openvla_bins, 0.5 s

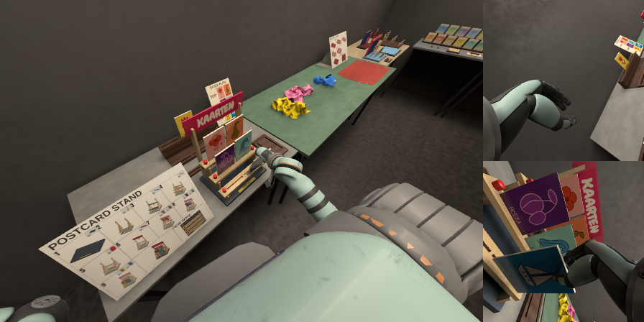R 86 -21 696, 6 7 100, -65 -75 9, 4, tips 13 30 105, 20 46 105, 5 46 106. L -572 138 270, -13 17 98, 21 97 -14, 20, tips 12 -23 105, 20 -56 106, 5 -56 106. Base. Head -30 50. Camera 739, 0 -64 -77

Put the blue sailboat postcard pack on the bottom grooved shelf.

127 132 136 131 124 126 2 128 128 128 128 128 128 128 128 128 128 128 128 128 128 128 63 128 128 128 128 128 128 128 128 128 128 128 128 128 128
